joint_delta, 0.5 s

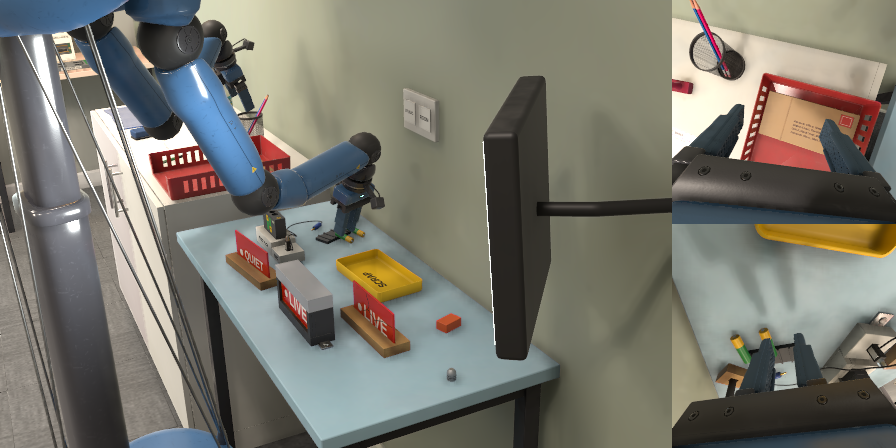R joints -10 19 79 20 -98 -88, 531 -64 55, -6 33 -94, -98 -18 0, 26. L joints 31 31 97 3 -103 142, 586 509 260, 39 17 -90, -9 -97 -22, 94. Torso joints 725. Base. Camera -508 -1575 824, 51 77 -38, 82 -57 -5

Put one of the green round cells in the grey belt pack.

R468559402417534477500 L500499502500499500500 B500500500
